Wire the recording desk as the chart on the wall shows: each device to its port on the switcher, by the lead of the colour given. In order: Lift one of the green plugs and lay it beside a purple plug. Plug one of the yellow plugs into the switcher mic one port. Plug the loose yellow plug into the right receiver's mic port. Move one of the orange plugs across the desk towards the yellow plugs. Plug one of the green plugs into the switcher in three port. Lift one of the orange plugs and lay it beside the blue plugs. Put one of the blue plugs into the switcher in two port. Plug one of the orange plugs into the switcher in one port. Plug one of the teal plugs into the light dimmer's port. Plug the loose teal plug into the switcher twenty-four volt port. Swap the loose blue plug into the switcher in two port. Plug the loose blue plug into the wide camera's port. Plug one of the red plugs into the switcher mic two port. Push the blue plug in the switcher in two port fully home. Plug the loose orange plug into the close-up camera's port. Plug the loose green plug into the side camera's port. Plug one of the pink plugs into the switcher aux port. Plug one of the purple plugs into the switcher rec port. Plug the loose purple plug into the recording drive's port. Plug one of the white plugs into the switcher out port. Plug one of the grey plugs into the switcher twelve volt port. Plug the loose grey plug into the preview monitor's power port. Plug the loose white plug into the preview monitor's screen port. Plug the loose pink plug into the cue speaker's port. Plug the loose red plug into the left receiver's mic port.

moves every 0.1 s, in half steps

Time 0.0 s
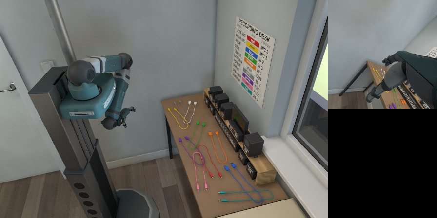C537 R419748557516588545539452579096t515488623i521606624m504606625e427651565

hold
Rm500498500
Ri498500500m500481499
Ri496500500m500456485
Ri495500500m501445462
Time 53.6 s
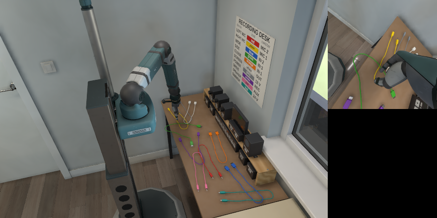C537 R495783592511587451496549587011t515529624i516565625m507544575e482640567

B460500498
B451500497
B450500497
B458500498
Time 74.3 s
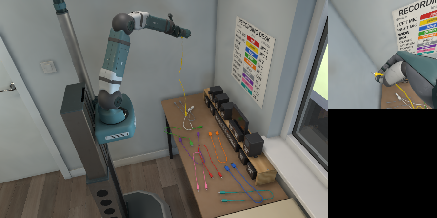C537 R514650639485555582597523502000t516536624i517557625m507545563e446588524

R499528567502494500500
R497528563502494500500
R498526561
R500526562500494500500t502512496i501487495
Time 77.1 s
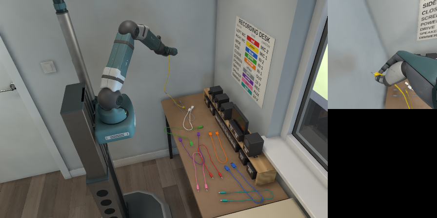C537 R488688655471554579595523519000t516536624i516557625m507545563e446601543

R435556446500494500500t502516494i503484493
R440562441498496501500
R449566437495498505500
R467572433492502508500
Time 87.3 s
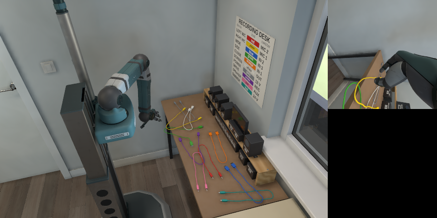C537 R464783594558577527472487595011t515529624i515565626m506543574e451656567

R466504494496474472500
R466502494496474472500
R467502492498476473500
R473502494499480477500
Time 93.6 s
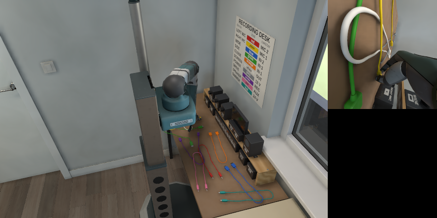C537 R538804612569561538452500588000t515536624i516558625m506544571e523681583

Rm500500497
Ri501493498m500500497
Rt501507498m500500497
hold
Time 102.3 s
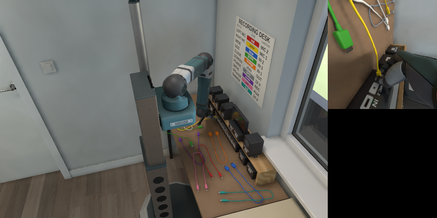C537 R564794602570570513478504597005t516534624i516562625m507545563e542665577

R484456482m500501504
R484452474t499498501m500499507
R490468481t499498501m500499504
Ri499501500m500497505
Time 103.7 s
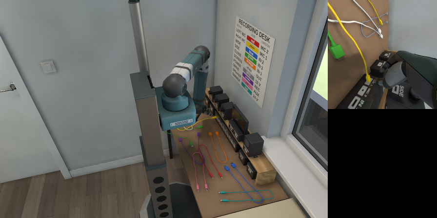C537 R555784603569570519470504595013t515527625i515567625m507544574e536656580

R429478557503476497500
R430480560503478497500
R438480555505480497500
R445482549502484499500
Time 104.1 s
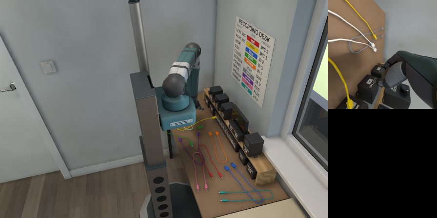C537 R541780615567567531456503590014t515527625i515567625m507544574e524653585

R458488537502488499500
R471492526502492499500
R485494513
R493496504500498500500
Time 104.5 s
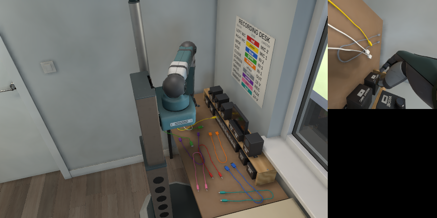C537 R535777621565566536450502586014t515527625i515567625m507544574e519651586

hold
hold
R500502500
R500510500e500512500
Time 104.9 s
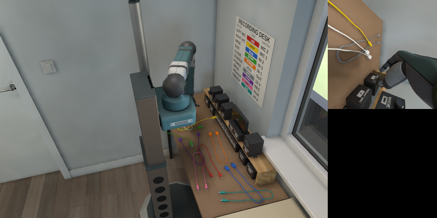C537 R534778621565566537449502586014t515527625i515567625m507544574e519651586

R500524500e500524500
R500532500e500534500
R500528500e500528500
R500514500
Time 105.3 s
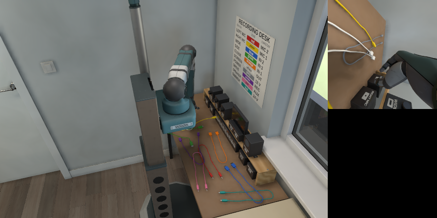C537 R534784621565566537449502586014t515527625i515567625m507544574e519657586

hold
hold
hold
hold
B492500500
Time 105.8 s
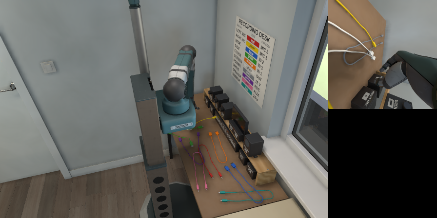C537 R534784621565566537449502586014t515527625i515567625m507544574e519657586

B478500501
B462500500
B451500500
B446500500
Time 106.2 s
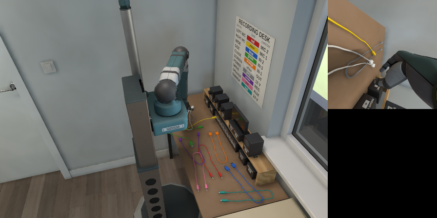C537 R520784619565566537449502586014t515527625i515567625m507544574e505657583

B449500500
B456500500
B470500500
B486500500
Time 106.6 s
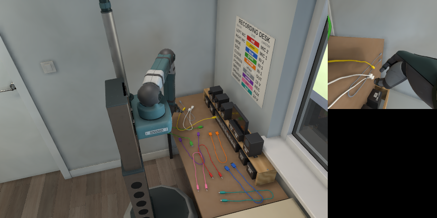C537 R502783614565566537449502586014t515527625i515567625m507544574e487657579

hold
hold
hold
hold
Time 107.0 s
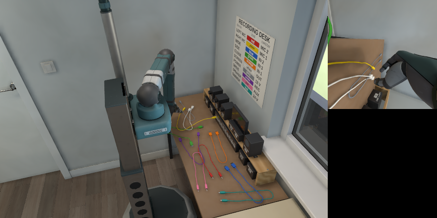C537 R502784614565566537449502586014t515527625i515567625m507544574e487657579

hold
hold
hold
hold
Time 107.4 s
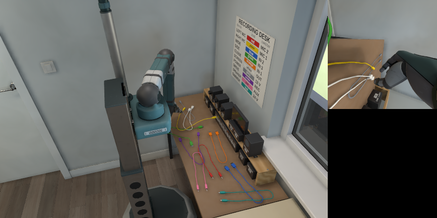C537 R502784614565566537449502586014t515527625i515567625m507544574e487657579

R503500521
R509500547502498499500
R512502571503498497500
R513506583505496497500
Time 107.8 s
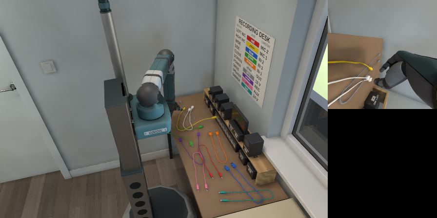C537 R504784623566565538448502586014t515527625i515567625m507544574e486658579

R514512590505496497500
R515520586505496497500
R512530573
R506538553502498499500
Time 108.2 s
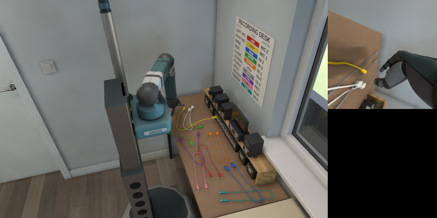C537 R507788641566562541447500585014t515527625i515567625m507544574e486665580

R501540529
R498534510
R498520500
hold
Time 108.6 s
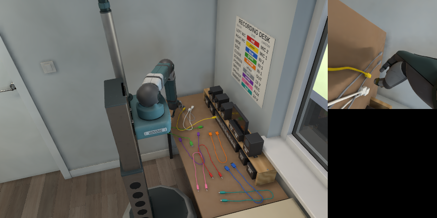C537 R507795645566562542446500584014t515527625i515567625m507544574e485673580

hold
hold
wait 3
R506516499
R515530499500502500500
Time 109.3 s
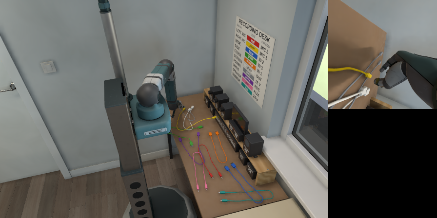C537 R508796645567562542447500585014t515527625i515567625m507544574e485675580

R515534497500502500500
R509528498
R502522499
R500518500
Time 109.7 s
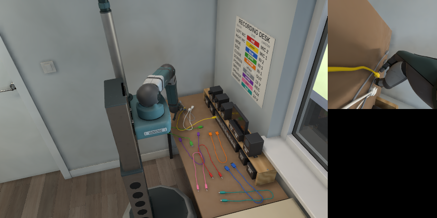C537 R510802645567562541448500585014t515527625i515567625m507544574e486681578

R500510500
R500504500
hold
R500500500500500500500t500507500i500495500
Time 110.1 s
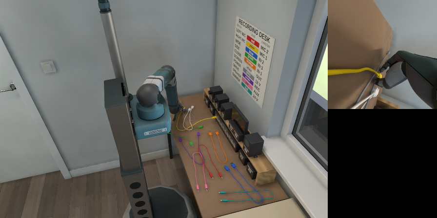C537 R510804645567561541448500585013t515527625i515567625m507544574e486683578

hold
Ri500495500
Rt500506500i500495500
Rt500505500i500495500
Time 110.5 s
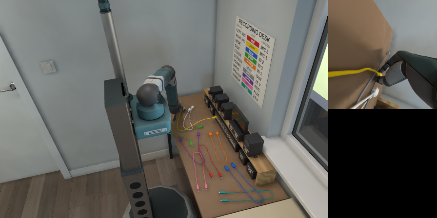C537 R510804645567561541448500585004t515534625i515561626m507544574e486683578

Rt501503499i501496499
Rt501509496i502490496m500500498
Rt502516494i503484494m500500497
Rt502517493i503483493m500500497
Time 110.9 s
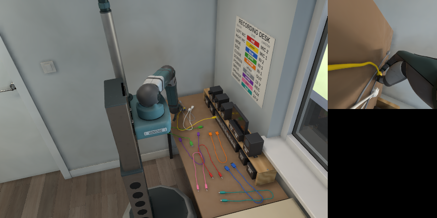C537 R510804645567561541448500585000t516536624i516559625m507544572e486683578

Rt501517494m500500497
Rt501516494m500500497
Rm500500497
Rm500500497
hold
Rm500500497
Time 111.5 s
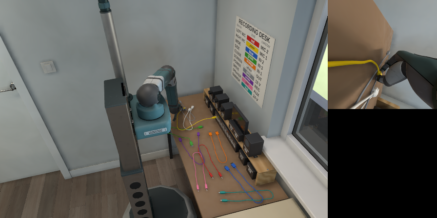C537 R510804645567561541448500585000t516537624i516559625m507544567e486683578

R500486500
R500464500m500500497
R507440497503502503500
R519422490505508505500t500510497i501488496m500501498
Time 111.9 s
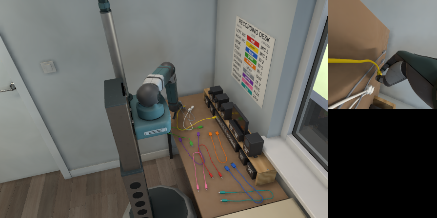C537 R510797645567562541448499586000t516537624i516559625m507544564e487676579

R534424479510514509500t500508498i501490497m500501498
R550444471515520514500t501510497i502488496
R558468464519524515500t501512496i502486495
R560482463519524515500t501515495i503485494
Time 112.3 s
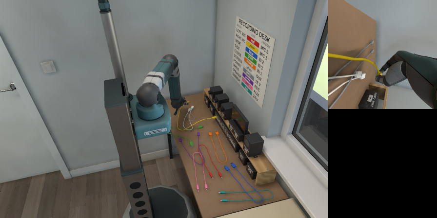C537 R519785639567564539460486591001t516536624i516559625m507545562e493665578

R558492462519524515500t501516494i503483493
R559498460521524515500t501513495i503486495
R561504459523524516500t501512496i502488496
R563508461522524513500t500510497i501490496
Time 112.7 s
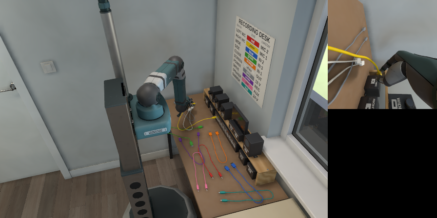C537 R531784631565566537479469593000t516537624i517559625m507545562e501668574

R564520464522522513500t500506499i500493498
R566536466522522511500t500506498
R566546474519520509500t500507498i501492498
R561546486511514507500t500509497i502490496
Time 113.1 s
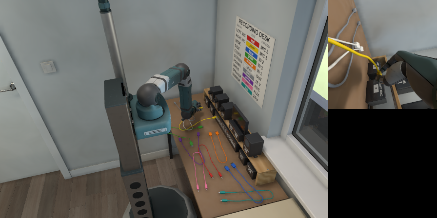C537 R544791625565566537496454589001t516536624i516559625m507545562e508679569

R550536495505510503500t500511496i502488495
R538520503502506500500t500513496i502486495
R526508504500504500500t501515495i503485495
R512502501500502500500t501512496i502487496
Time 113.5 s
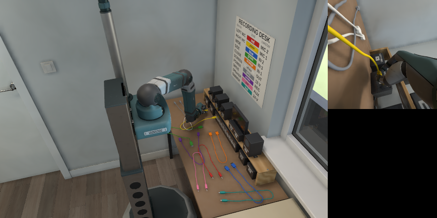C537 R552796625566566535502452588000t515537624i516559625m507545562e511686566

Rt500506498i501492497
Rt500505498i500493497
Rt500506498
Ri501493498
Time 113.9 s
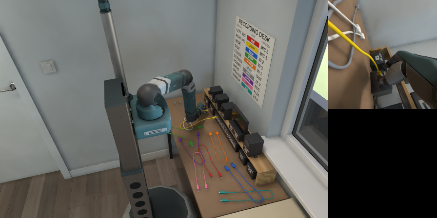C537 R553796625566566535502452588002t515536624i516559625m507545562e511686566

hold
hold
R488482497500498500500
R477466494
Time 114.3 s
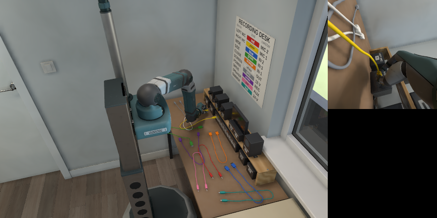C537 R552795624566566535502452588002t515536624i516559625m507545562e511685566

R469454493500496500500
R469454493500496500500t501509497i502491497
R473460494500496500500t501510497i502489496
R481472495t501512496i502487495
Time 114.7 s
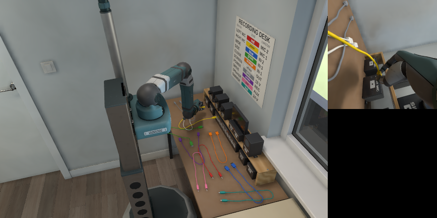C537 R546786623565566537499452588001t515536624i516559625m507545562e510674569

R490484498t501514496i502486495
Rt500508498i501492498
Rt500506498i501493498
hold
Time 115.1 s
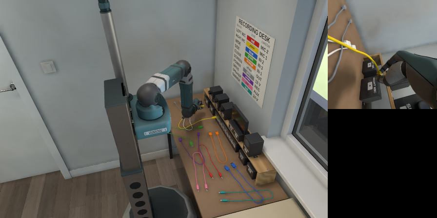C537 R545784623565566537499452588001t515536624i516559625m507545562e510672570

B499500500
B490500500
B475500500
B461500500
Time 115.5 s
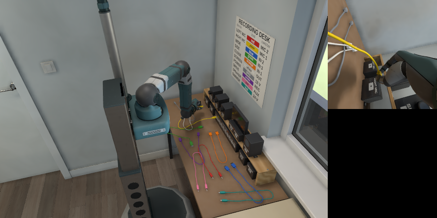C537 R541784622564567537499452588001t515536624i516559625m507545562e505672568

R494496499500500498500 B455500500
B459500500
B472500500
hold
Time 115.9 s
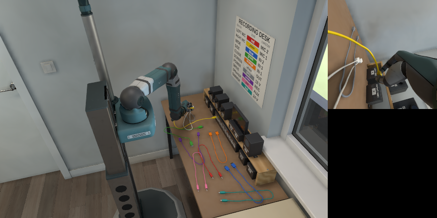C537 R524783618565566538498452587001t515536624i516559625m507545562e489672565

hold
R502502500
hold
hold
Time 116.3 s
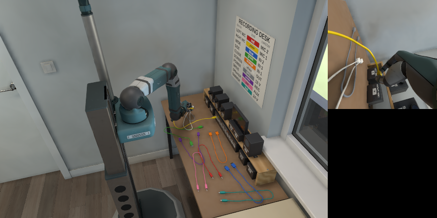C537 R524784618565566538499452587001t515536624i516559625m507545562e489672565

hold
hold
R521500505500502500500
R543500510498506500500
